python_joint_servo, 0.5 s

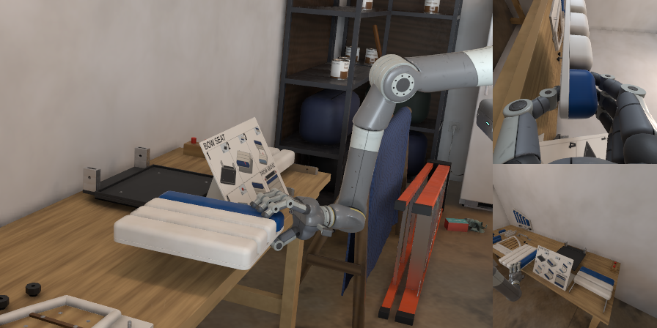R joints -22 91 -9 88 24 -116 48, 704 271 112, 79 61 6, -4 -4 100, 43, tips 0 -31 173, 30 29 179, 0 35 178, -30 35 178. Torso joints 904. Base. Camera 546 1718 679, 14 -95 -28, -98 -16 7
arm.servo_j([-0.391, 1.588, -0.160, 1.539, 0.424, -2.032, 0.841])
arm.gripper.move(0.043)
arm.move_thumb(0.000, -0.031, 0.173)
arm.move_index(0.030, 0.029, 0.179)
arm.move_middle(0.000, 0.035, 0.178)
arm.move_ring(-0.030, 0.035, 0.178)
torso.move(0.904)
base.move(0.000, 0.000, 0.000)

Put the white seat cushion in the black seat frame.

arm.servo_j([-0.359, 1.432, -0.127, 1.724, 0.417, -2.113, 0.841])
arm.gripper.move(0.028)
arm.move_thumb(0.000, -0.001, 0.163)
arm.move_index(0.030, 0.007, 0.170)
arm.move_middle(0.000, 0.013, 0.172)
arm.move_ring(-0.030, 0.014, 0.171)
base.move(0.000, 0.000, 0.001)
